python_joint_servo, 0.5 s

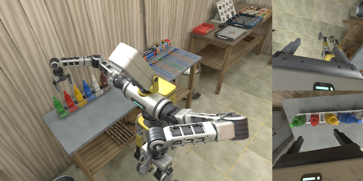R joints 48 99 -37 75 92 -102 59, 293 -637 261, 0 -1 -100, -98 -18 0, 104. L joints 3 122 22 119 130 -94 35, 303 317 361, 0 0 -100, 0 -100 0, 110. Torso joints 480. Base. Camera 558 568 1095, -47 -60 -65, -74 67 -9
right.servo_j([0.836, 1.720, -0.645, 1.309, 1.612, -1.786, 1.027])
right.gripper.move(0.104)
left.servo_j([0.052, 2.129, 0.378, 2.071, 2.263, -1.634, 0.618])
left.gripper.move(0.110)
torso.move(0.480)
base.move(0.000, 0.000, 0.000)

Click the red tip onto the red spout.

right.servo_j([0.987, 2.018, -0.810, 1.790, 1.853, -1.734, 1.276])
right.gripper.move(0.110)
